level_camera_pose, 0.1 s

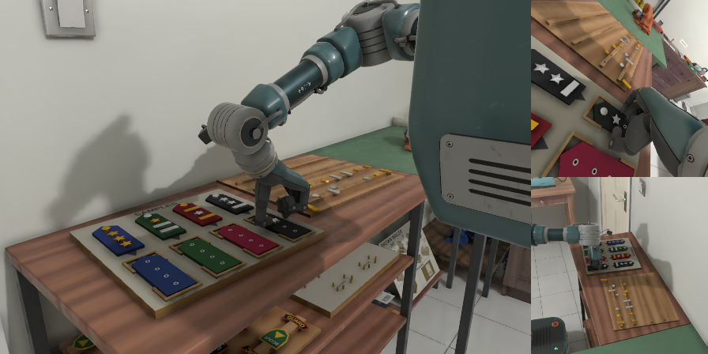R 21 306 678, 0 100 0, 71 0 70, 17, tips 17 24 106, 17 70 108, 7 44 74, -10 42 63, -22 40 58. Base. Camera 1175, 0 30 95, 100 1 0
R505577420500600500571500570017t500500500i500500500m500500500r500500500l500500500 B500500500

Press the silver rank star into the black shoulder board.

R505575419499600498571502570017i500501500r500500501l500499500
